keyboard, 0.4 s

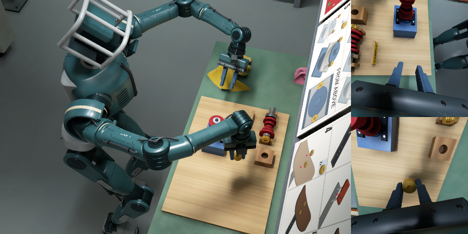R 163 1522 943, 0 100 -1, 100 0 8, 30. L 146 1518 1278, -25 84 -48, -89 0 46, 31. Base. Camera 2521, -3 80 59, 100 4 0

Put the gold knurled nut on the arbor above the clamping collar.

R> a22 r48 w49 q40 x10
